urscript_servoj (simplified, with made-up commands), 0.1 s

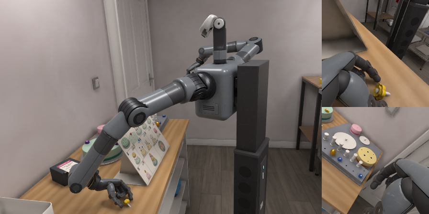R joints 75 127 -77 119 124 -49 -22, 458 -458 322, -1 0 -100, 90 43 -1, 22, tips 17 20 124, 26 73 125, 6 43 75, -13 40 67. L joints 45 80 -115 49 -29 91 64, 242 544 17, -71 3 -71, -9 99 13, 22, tips 17 -20 123, 26 -73 125, 6 -44 75, -13 -41 67. Torso joints 731. Base. Camera -424 1127 671, 58 -76 -29, -81 -58 -8
right: servoj([1.3134, 2.2119, -1.3430, 2.0779, 2.1631, -0.8636, -0.3855])
right: rq_move(196)
right: set_thumb([0.017, 0.020, 0.124])
right: set_index([0.026, 0.073, 0.125])
right: set_middle([0.006, 0.043, 0.075])
right: set_ring([-0.013, 0.040, 0.067])
left: servoj([0.7927, 1.3881, -2.0102, 0.8636, -0.5051, 1.5879, 1.1193])
left: rq_move(196)
left: set_thumb([0.017, -0.020, 0.123])
left: set_index([0.026, -0.073, 0.125])
left: set_middle([0.006, -0.044, 0.075])
left: set_ring([-0.013, -0.041, 0.067])
set_torso([0.731])
set_base([0.000, 0.000, 0.0000])

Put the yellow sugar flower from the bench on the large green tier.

right: rq_move(195)
right: set_thumb([0.017, 0.019, 0.124])
right: set_middle([0.006, 0.044, 0.074])
right: set_ring([-0.013, 0.040, 0.066])
left: servoj([0.7902, 1.3851, -2.0101, 0.8603, -0.5038, 1.5876, 1.1181])
left: rq_move(217)
left: set_thumb([0.017, -0.027, 0.124])
left: set_index([0.025, -0.064, 0.125])
left: set_ring([-0.013, -0.040, 0.067])
set_base([0.000, 0.000, 0.0002])
